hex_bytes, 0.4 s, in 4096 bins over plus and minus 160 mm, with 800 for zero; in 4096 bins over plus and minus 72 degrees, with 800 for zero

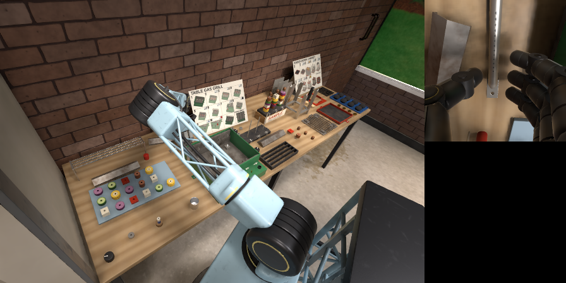R -107 887 951, 1 100 0, 59 -1 -80, 34, tips 0 -30 176, 30 28 178, 0 28 178, -30 28 178. Base. Camera 947, 6 68 73, 100 -9 0

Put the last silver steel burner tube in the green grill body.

7FC7FA98A7FD7FE7F0C40800800800800800800800800800800800800800800800
